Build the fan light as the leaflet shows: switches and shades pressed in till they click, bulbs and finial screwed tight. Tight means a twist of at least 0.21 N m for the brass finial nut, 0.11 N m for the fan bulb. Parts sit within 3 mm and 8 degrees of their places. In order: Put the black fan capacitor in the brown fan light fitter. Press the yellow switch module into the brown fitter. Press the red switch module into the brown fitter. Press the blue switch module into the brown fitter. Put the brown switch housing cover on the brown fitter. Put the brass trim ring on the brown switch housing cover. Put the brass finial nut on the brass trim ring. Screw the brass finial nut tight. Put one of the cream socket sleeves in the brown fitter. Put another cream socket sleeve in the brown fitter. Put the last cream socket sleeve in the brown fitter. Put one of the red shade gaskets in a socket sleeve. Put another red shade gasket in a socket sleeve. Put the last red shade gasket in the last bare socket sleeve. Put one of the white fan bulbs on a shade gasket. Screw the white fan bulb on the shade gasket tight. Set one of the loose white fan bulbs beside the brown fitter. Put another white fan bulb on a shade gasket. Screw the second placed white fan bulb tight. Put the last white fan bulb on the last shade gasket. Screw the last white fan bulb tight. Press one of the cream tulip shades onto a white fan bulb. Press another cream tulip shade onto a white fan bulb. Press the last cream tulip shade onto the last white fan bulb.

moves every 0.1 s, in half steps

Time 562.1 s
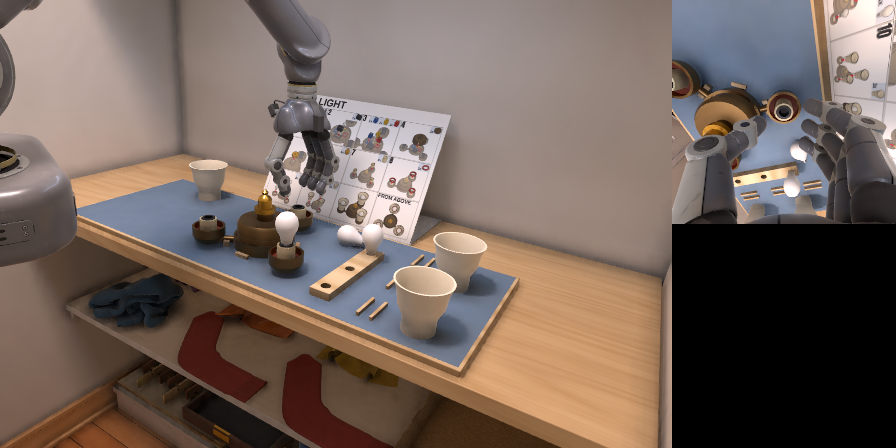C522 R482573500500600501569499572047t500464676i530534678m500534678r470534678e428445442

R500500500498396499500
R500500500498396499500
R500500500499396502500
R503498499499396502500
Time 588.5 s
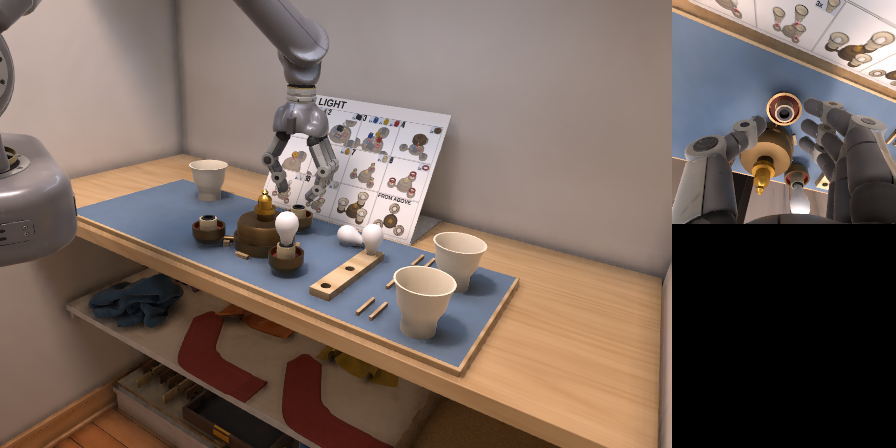C522 R482575500501600500599499484047t500464676i530534678m500534678r470534678e419449449

R501500498499398502500
R500500500499406502500
R500500500502444501500e513494491
R500498500502482501500
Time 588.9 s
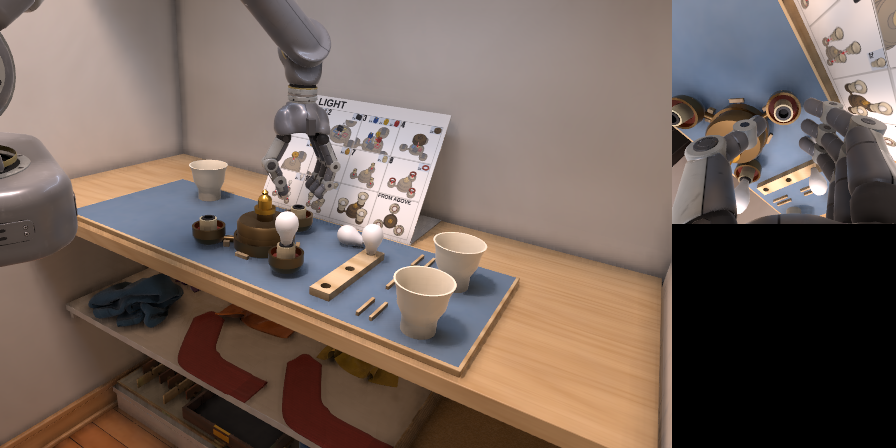C522 R483575500500600500593500537047t500464676i530534678m500534678r470534678e425447445

hold
hold
Rt500504500i500496500m500496500r500496500
Rt500507500i500494500m500494500r500494500
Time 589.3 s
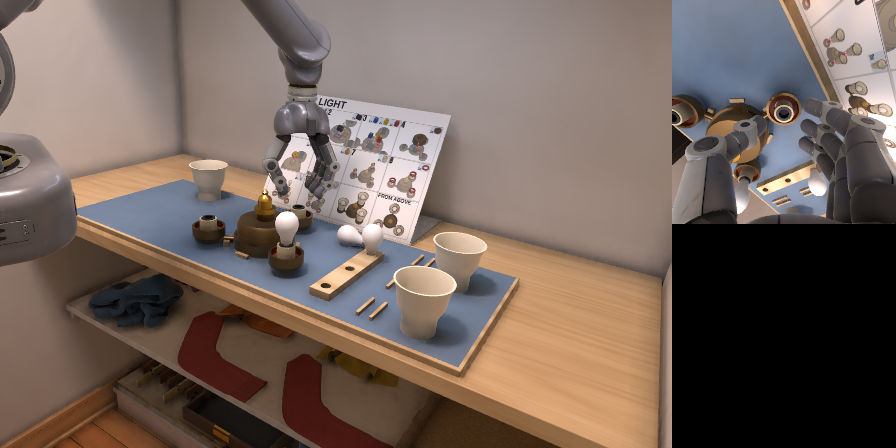C522 R482575500500600500592500538046t500464676i530533678m500533678r470534678e425447445

Rt500504500i500498500m500498500r500498500
Ri500498500m500498500r500498500
Rt500504500i500496500m500496500r500495500
Rr500495500
Rt500504500i500496500m500496500r500495500
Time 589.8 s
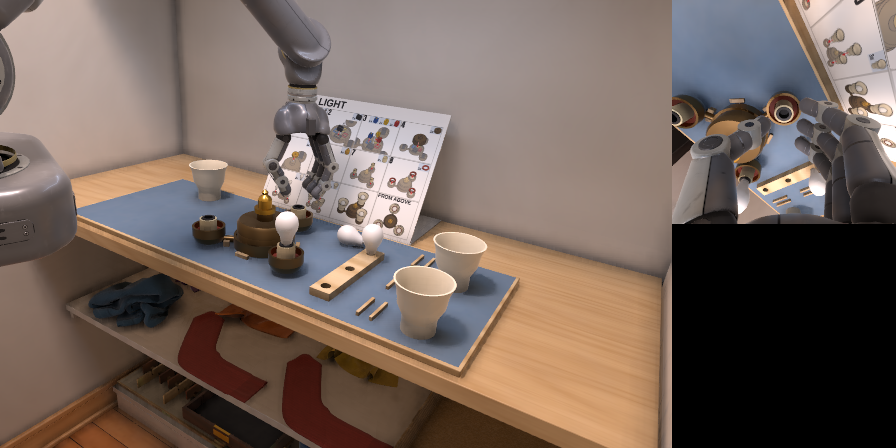C522 R482575500500600500592500538033t500471675i530527678m500527678r470527678e425447445

Ri500499500m500499500r500499500
Rt500508498i500496499m500496499r500496499
Rt500501500i500499500m500499500r500499500
Rt500506498i500497499m500496499r500496499
Rt500500501i500500501m500500501r500500501
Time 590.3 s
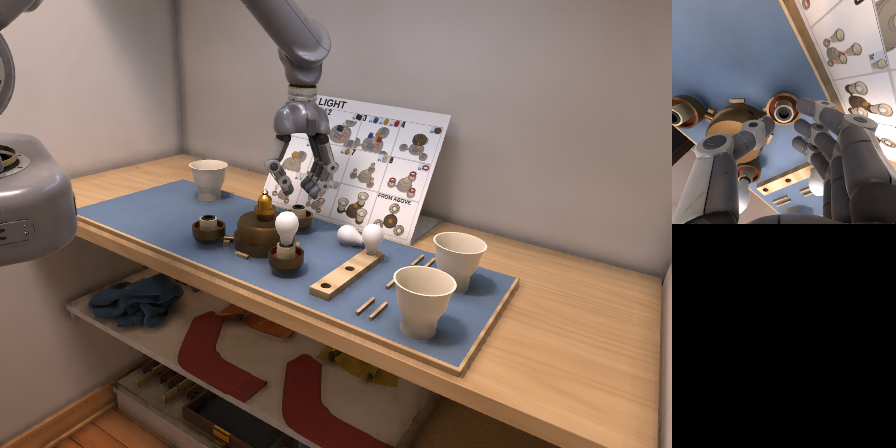C522 R482575500500600500592500538025t500476675i530524677m500524677r470523677e425447445

R500500500500504500500t500506499i500497500m500497500r500497500
R498500499500526500500t500497502i500500501m500501501r500501501
R498500499498554499500t500497501
R497500501498578499500
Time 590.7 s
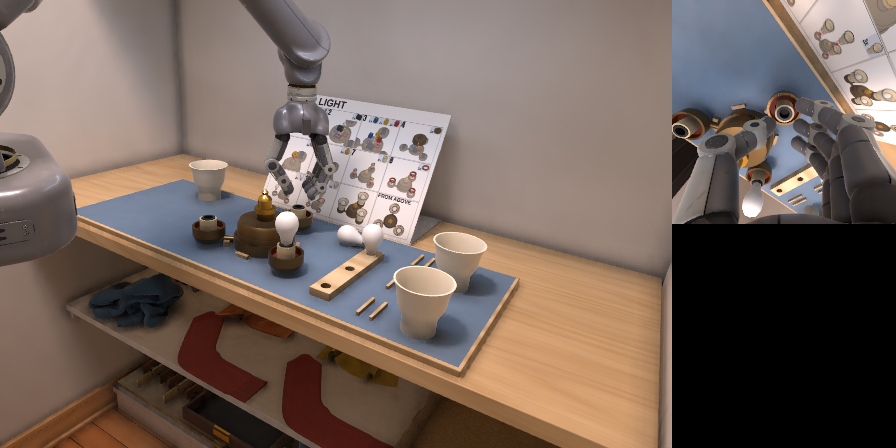C522 R482575500500600500598500518023t500476675i530523678m500523678r470523678e423447446

R497500503500592500500r500501500
R499500502500596500500
R502500501500598500500
R502500501500598500500
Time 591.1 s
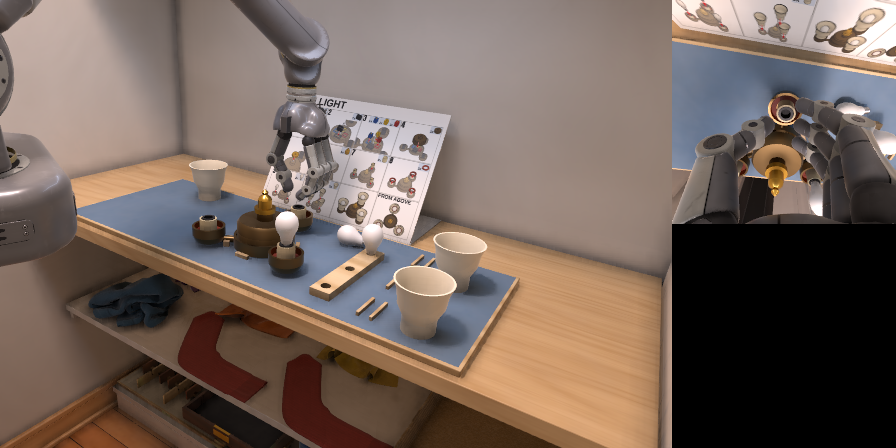C522 R482575501500600500585500447026t500475676i530523678m500524678r470524678e416451451

R502500501500596500500
R502500501501582498500
R500502500500566500500
R500500500500560500500
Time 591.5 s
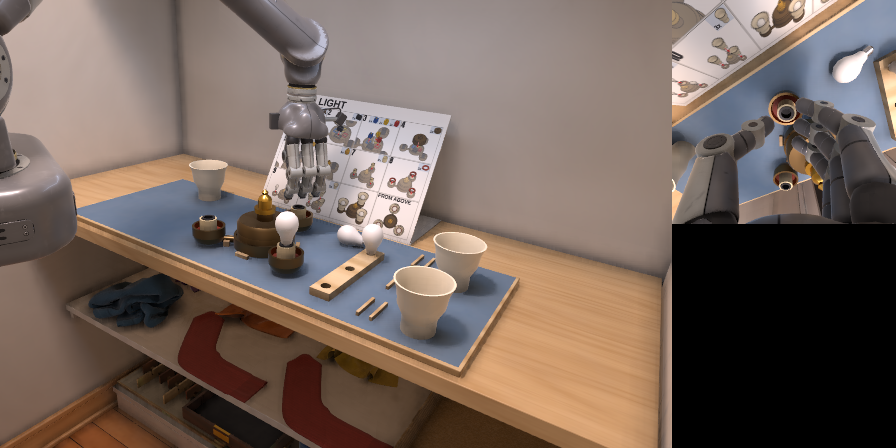C522 R482575501500600500536500407026t500475676i530523678m500524678r470524678e411455455

R502500501500560500500
R502500501500560500500
R501500498498558499500e476524518
R501500498498558499500
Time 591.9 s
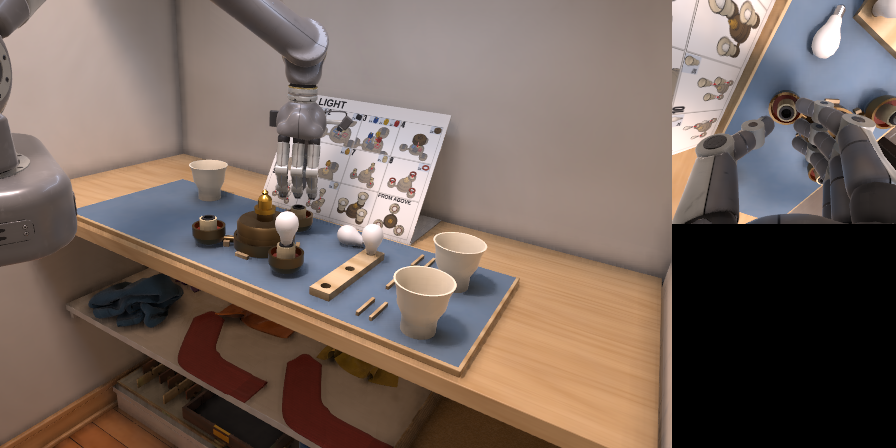C522 R483575501500600500490500401026t500475676i530523678m500524678r470524678e406459459

R500500500500560500500
R503500499500560500500
R503502499500554500500
R500500500500532500500
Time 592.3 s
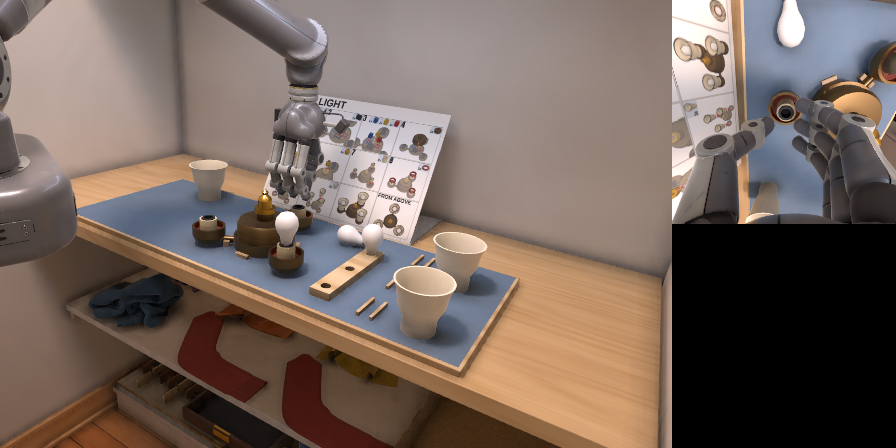C522 R483575501500600500451500413026t500475676i530523678m500524678r470524678e402464462

R501500498500510500500
hold
R500500500
Rt500496500i500504500m500504500r500504500
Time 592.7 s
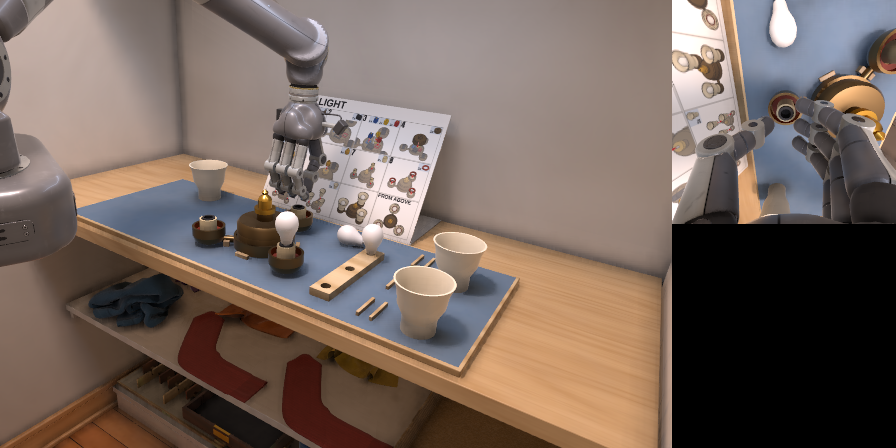C522 R483575501500600500443500418026t500475676i530523678m500524678r470524678e402464462

Rt500488500i500512500m500512500r500512500
hold
hold
hold
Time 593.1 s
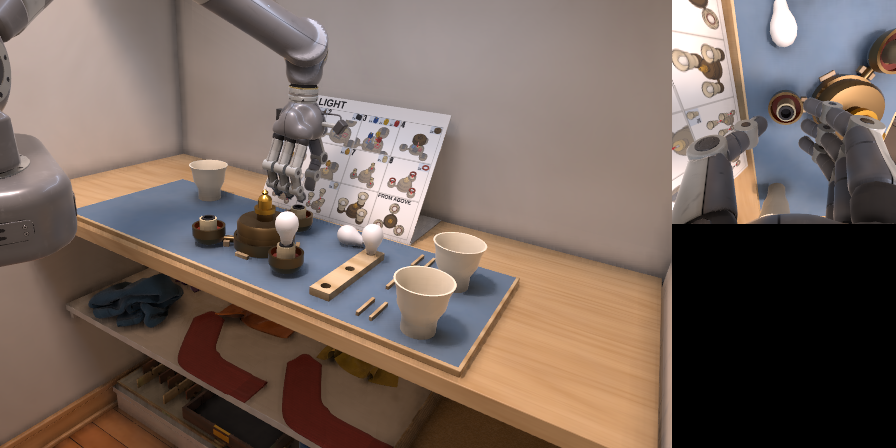C522 R483575501500600500443500418047t500464676i530534678m500534678r470535678e402464462

hold
hold
hold
R504496495500494500500t500498500i500501500m500501500r500501500
R511490490500484500500
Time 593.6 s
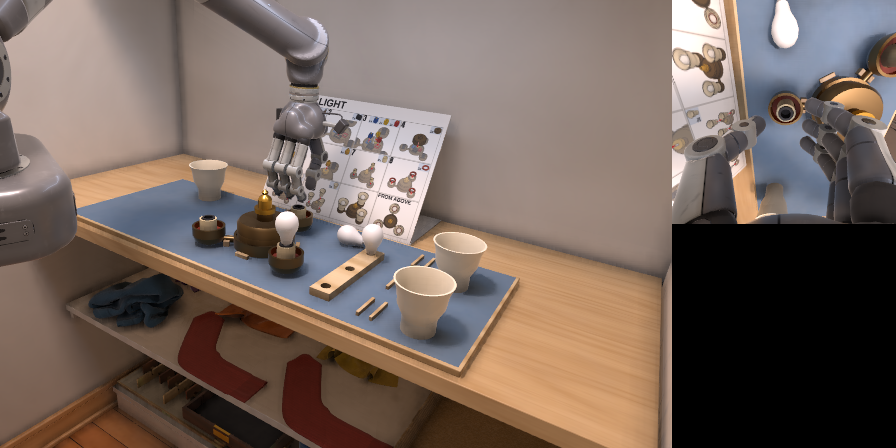C522 R483574500500600500447500415050t500462676i530536678m500536678r470536678e402464462

R527480475500462500500t500499500
R543476458500436500500
R556480446500418500500
R563488441500408500500
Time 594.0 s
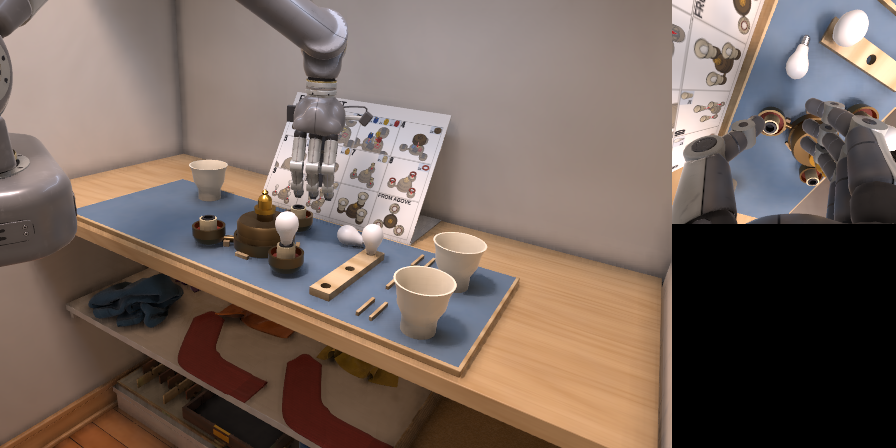C522 R494570491500600500496500400051t500462676i530536678m500536678r470536678e412456456

R564494442500404500500
R563498441500406500500
R563500441500406500500
R563504441500404500500
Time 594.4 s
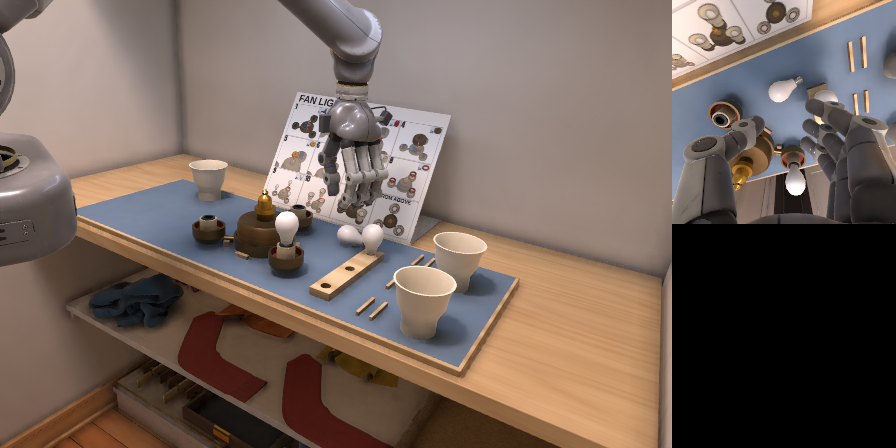C522 R508570478500600500565500424051t500462676i530536678m500536678r470536678e428450446

R562508443500406500500e565494459
R555512448500416500500e558500465
R543514458500434500500
R527512475500462500500
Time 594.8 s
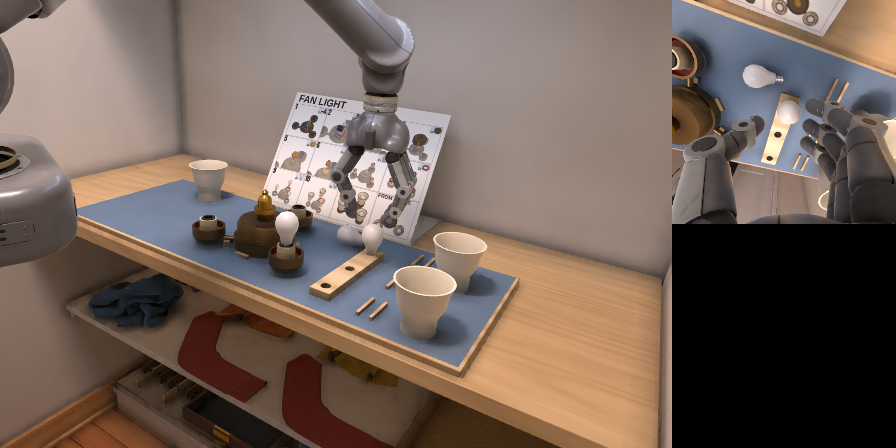C522 R518572468500600500595500469051t500462676i530536678m500536678r470536678e441449438

R511506490500482500500
R503502499
hold
hold
hold
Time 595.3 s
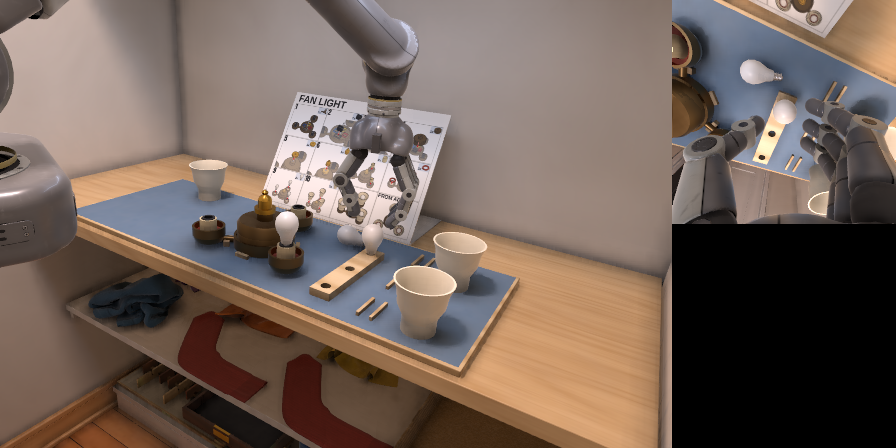C522 R520573467500600500597500476051t500462676i530536678m500536678r470536678e443450437

R500512500
R500524500
R502534501
R500538500
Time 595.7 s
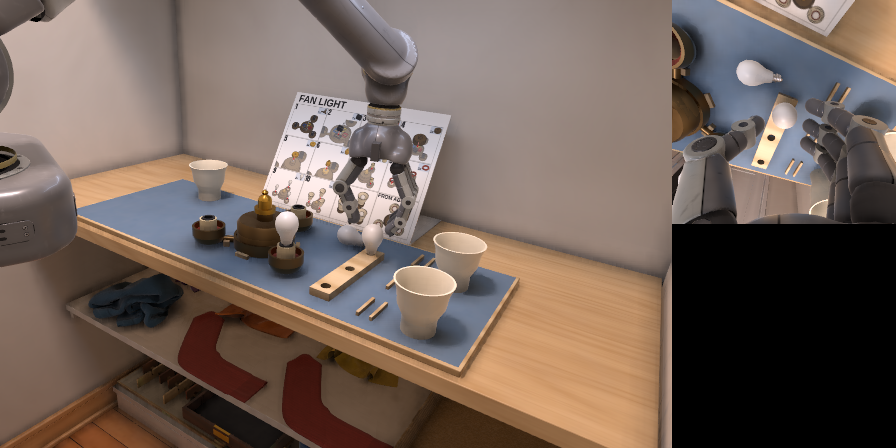C522 R520578467500600500597500476051t500462676i530536678m500536678r470536678e444452439

R500534500
R498526499
R500516500
R500508500
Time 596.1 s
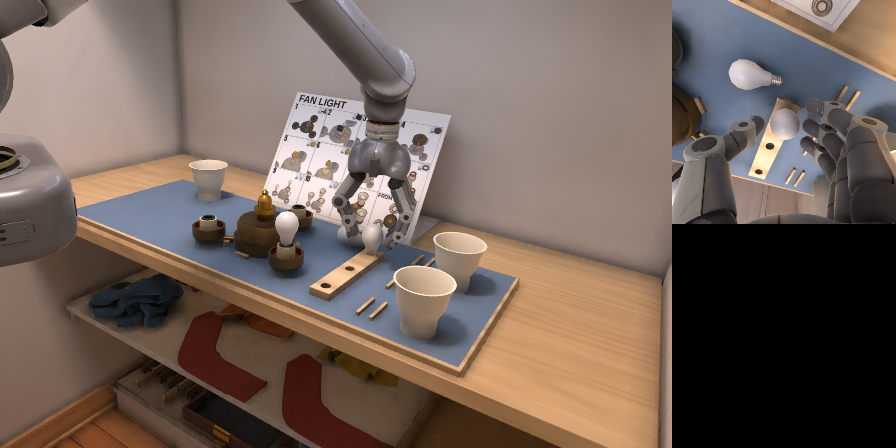C522 R520584467500600500597500476051t500462676i530536678m500536678r470536678e446455440

hold
hold
hold
Rt500508500i500491500m500491500r500491500
Rt500501500i500499500m500499500r500499500
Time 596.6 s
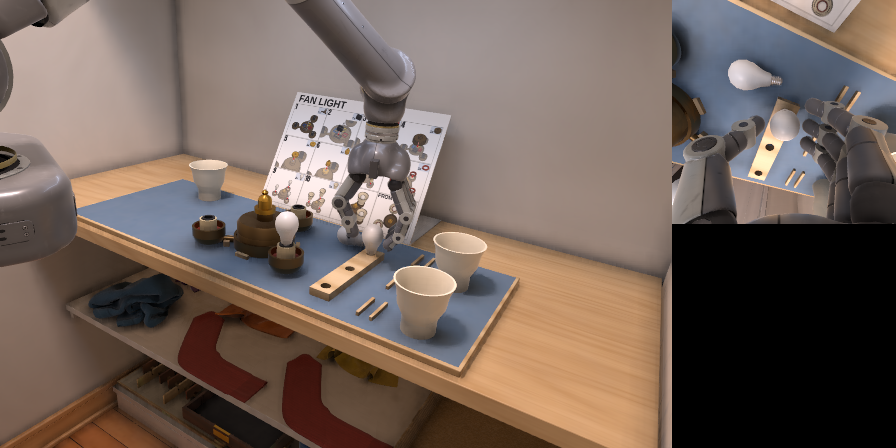C522 R520584467500600500597500476049t500463676i530535678m500535678r470535678e446455440

Rt500504499i500497499m500497499r500497499
Rt500505500i500494500m500494500r500494500
Rt500504500i500495500m500495500r500495500
Rt500504500i500496500m500495500r500496500
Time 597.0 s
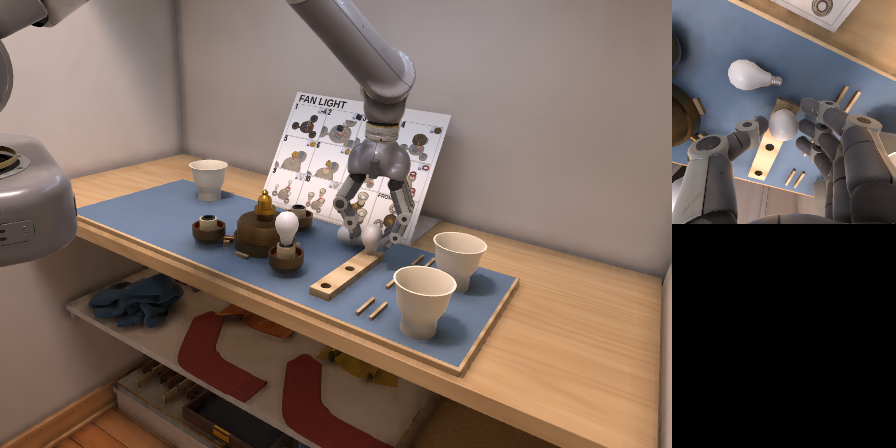C522 R520584467500600500597500476039t500467676i530528678m500530678r470529678e446455440

Rt500501500i500499500m500499500r500499500
Rt500504499i500498499m500497499r500498499
Rt500508498i500497499m500495498r500497499
Rt500509497i500496499m500494498r500496499
R501496498t500508498
R501490498t500508498i500497499m500491498r500497499
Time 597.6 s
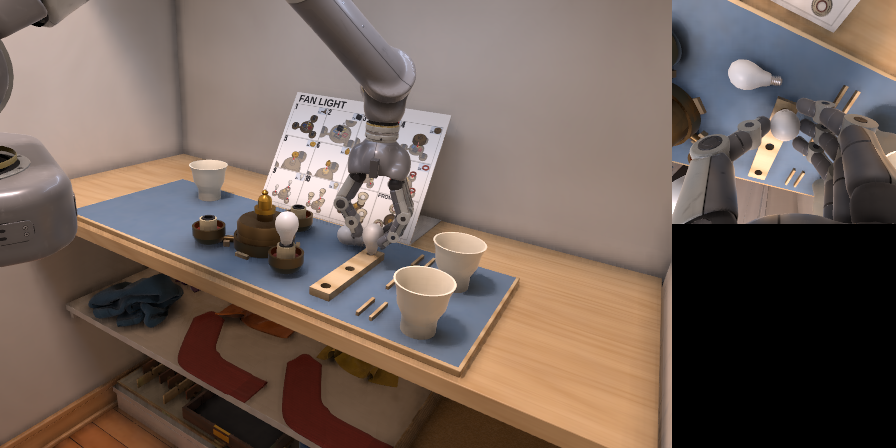C522 R520584467500600500597500476037t500470675i530524677m500531678r470524677e446455440

R498472499500498500500i500498500r500498500
R495446502500492500500m500490498
R485420504500476500500
R469400505500454500500
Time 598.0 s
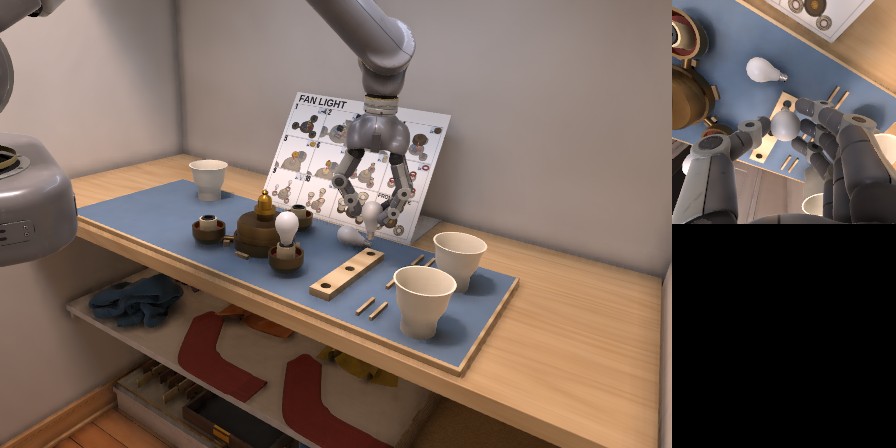C522 R518570467500600500599500490037t500471675i530523677m500531678r470523677e443448436

R453396507500432500500
R441406508499412502500
R434432509497400501500
R431462510497396501500
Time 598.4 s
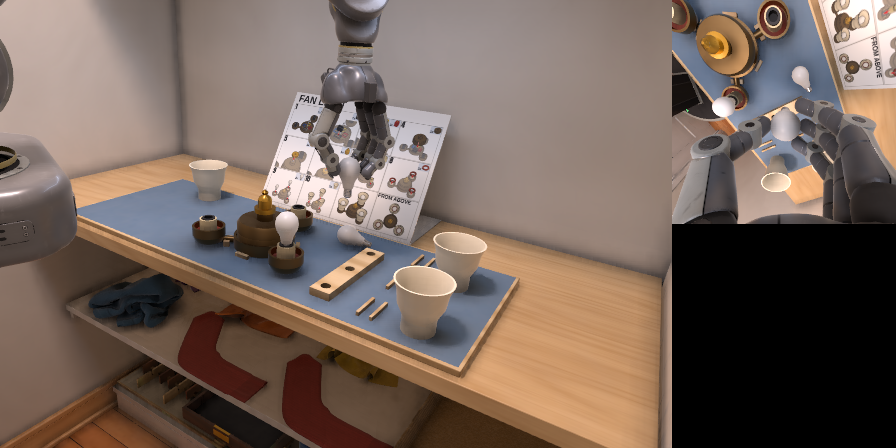C522 R504552469501600501583499555037t500471675i530522677m500531678r470523677e433433424

R429484511499396502500
R431494510499396502500e479476475
R432498508497396501500
R429500511497396501500
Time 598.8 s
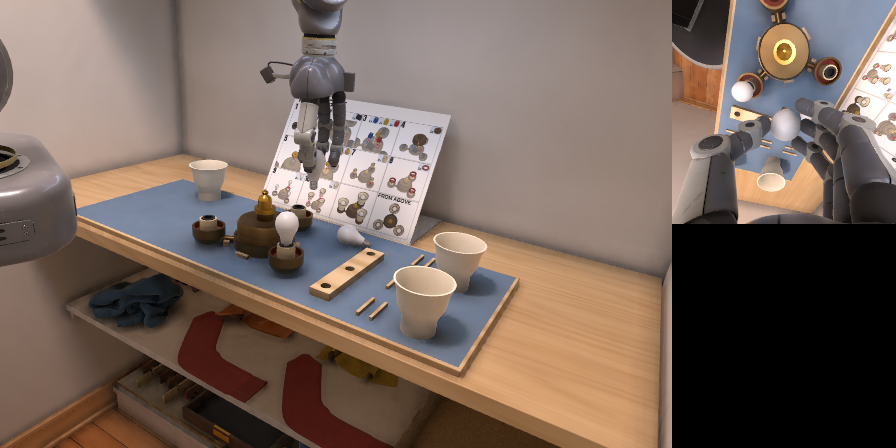C522 R489551471501600500517500599037t500471675i530522677m500531678r470523677e428427417

R431500510499396502500
R432500508499398502500
R431500510500398500500
R431500512500396500500
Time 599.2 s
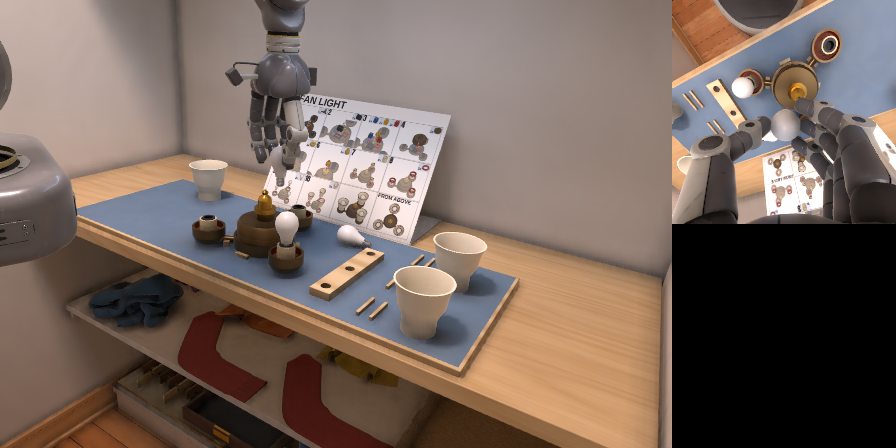C522 R473551473501600500440500580037t500471675i530522677m500531678r470523677e425423411

R430500509499396502500
R432500508499398502500
R433506511500398500500
R431516510500396500500
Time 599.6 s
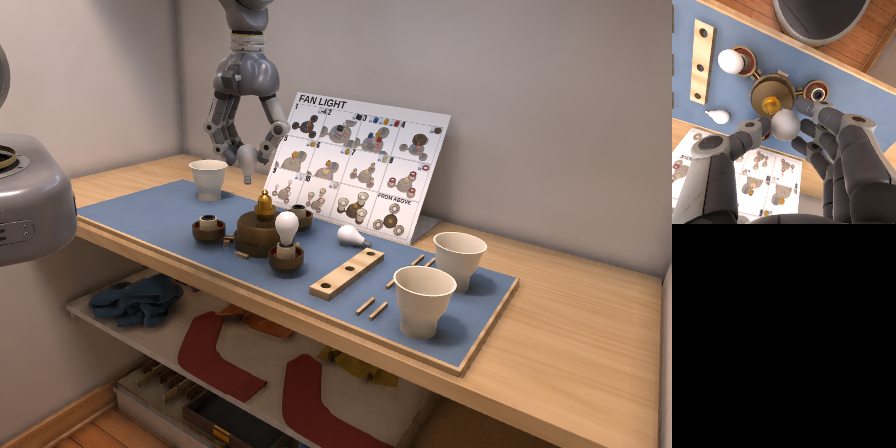C522 R458552476501600500401501512037t500471675i530522677m500531678r470523677e422421407

R431534510499396502500t500507499i500499500m500488498r500499500
R433552511499400502500
R440560510500410500500
R448558507502424501500e511516529
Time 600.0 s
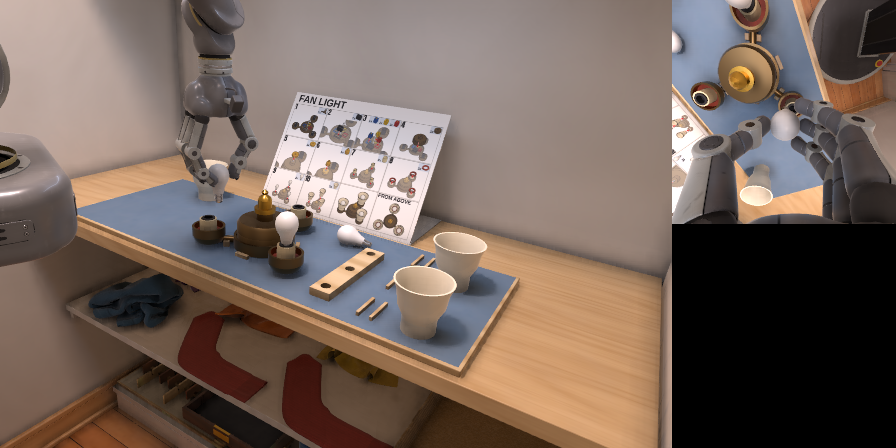C522 R444564478500600500418500442037t500471676i530522677m500531679r470522677e424423411

R463544505502446501500e509514524
R479524502500470500500
R493508501500488500500t500509498i500499500m500488497r500499500
hold
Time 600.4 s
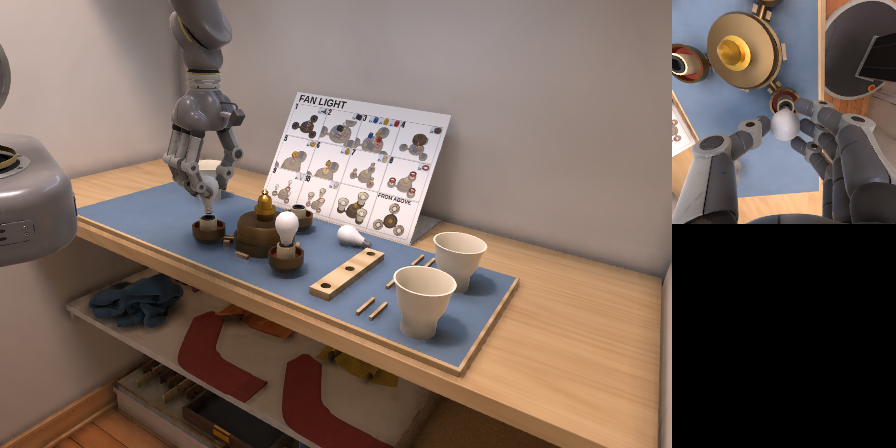C522 R440568478500600500432500426037t500471676i530521677m500531679r470521677e426425415

hold
R500500500
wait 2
R501502498
R501504498
R501506498
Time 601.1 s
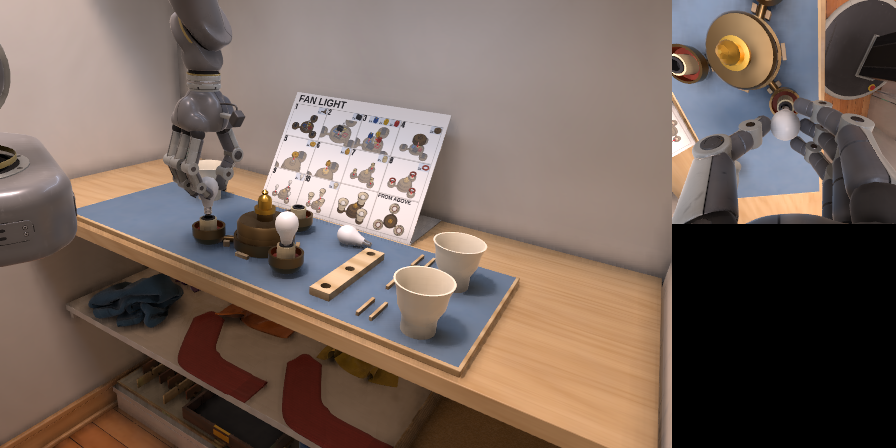C522 R440569478500600500432500427037t500471676i530521677m500531679r470521677e426425415

R500506500
R500508500500498500500
R500508500
R500508500
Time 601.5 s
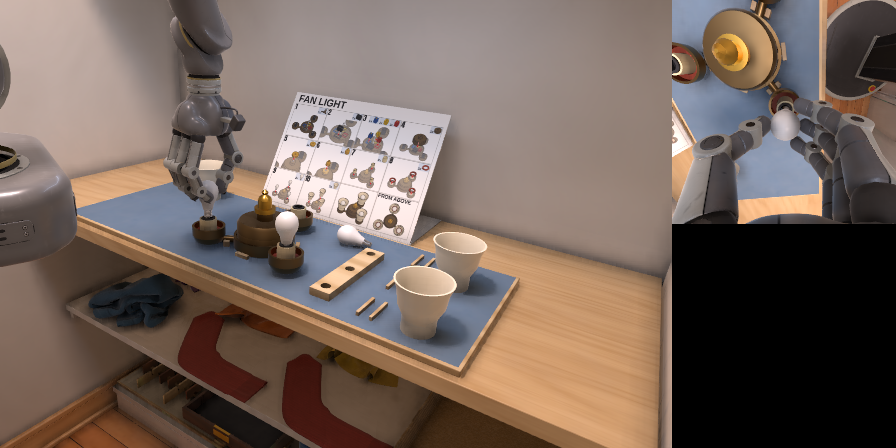C522 R440571478500600500432500426037t500471676i530521677m500531679r470521677e427426416

R500506500
R500508500
R500508500
R500506500
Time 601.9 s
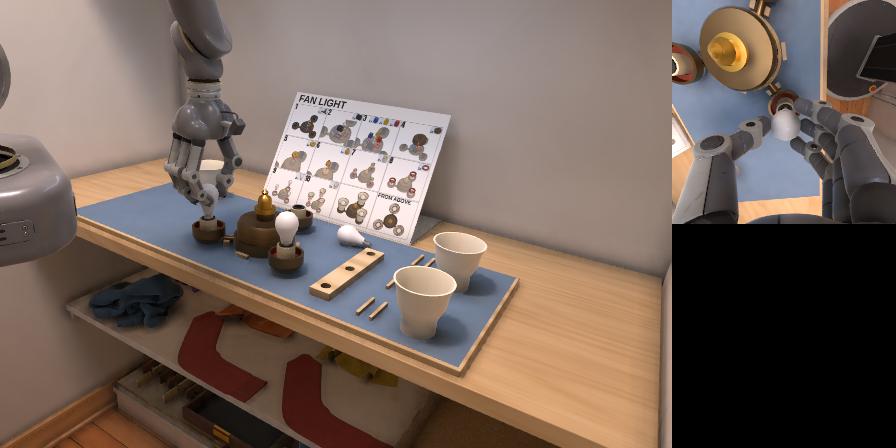C522 R440572478500600500432500426037t500471676i530521677m500531679r470521677e427427417

R500504500
hold
hold
R500504500500518500500
R500504500500540500500
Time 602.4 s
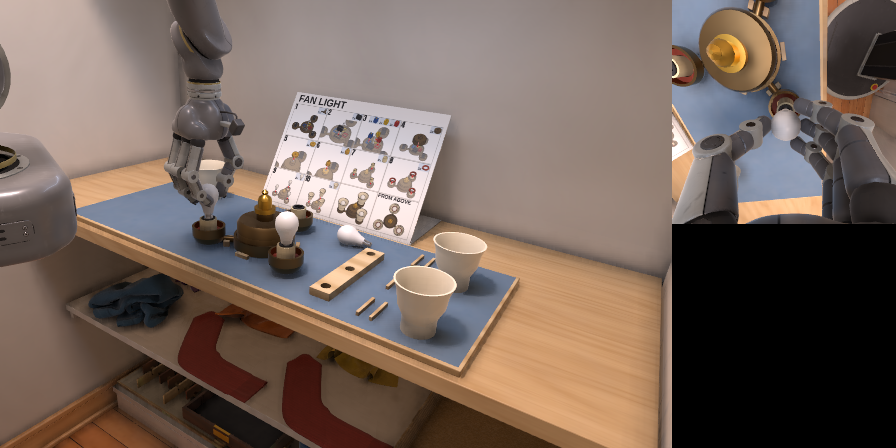C522 R440572478500600500428500430036t500472676i530521677m500531679r470521677e427426417

R499504497500572500500
R499504497500602500500
R498504499499614502500
R498504499499616502500
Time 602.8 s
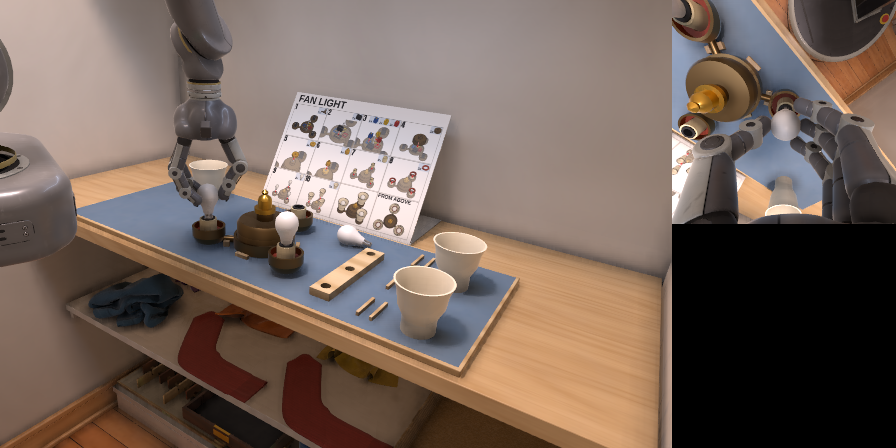C522 R440573478500600500400500492036t500471676i530521677m500531679r470521677e422426419

R498504499500616500500e466498517
R498504499500616500500
R498504499500616500500
R498504499500614500500
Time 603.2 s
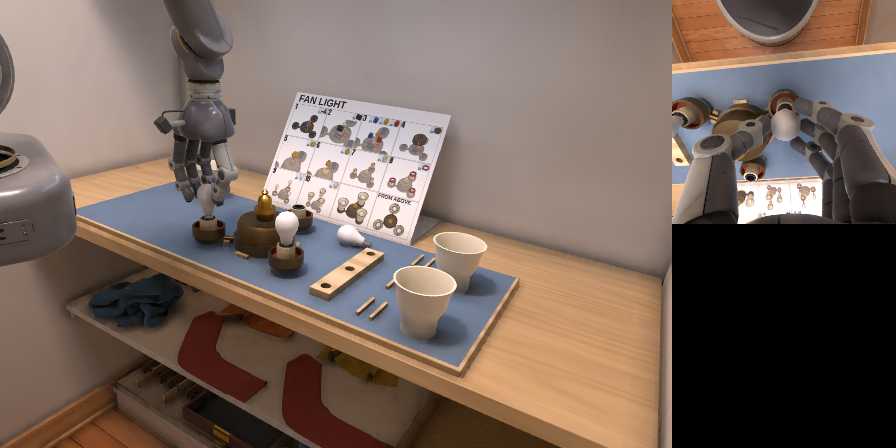C522 R440573477500600500424500565036t500471676i530521677m500531679r470521677e415425422

R497504501500616500500
R497504501502616501500e466504517
R497504501502614501500
R497504501500616500500
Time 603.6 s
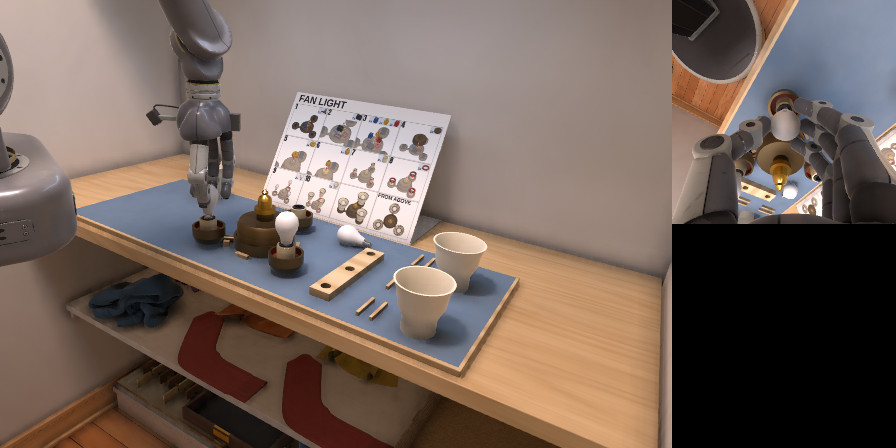C522 R440573477500600500512500599036t500471676i530521677m500531679r470521677e408426425

R498504504500616500500
R498504504500616500500
R499504502500616500500
R499504502501616498500e458512520
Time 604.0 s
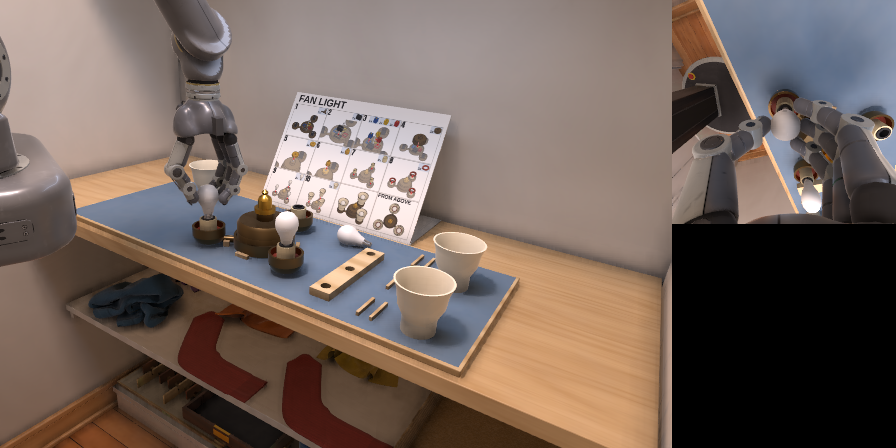C522 R439573477500600499585501552036t500471676i530521677m500531679r470521677e401427428

R499504502501616498500
R501504503501616498500
R501504503500616500500
R501504503500614500500e452522524
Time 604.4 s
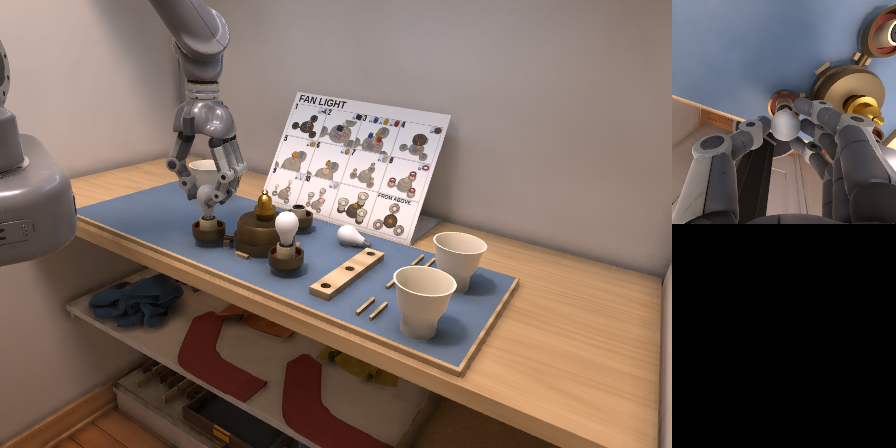C522 R439573478500600500597500478036t500471676i530521677m500531679r470521677e392430432

R502504501501616498500
R502504501501616498500
R502504501500616500500
R502504501500616500500
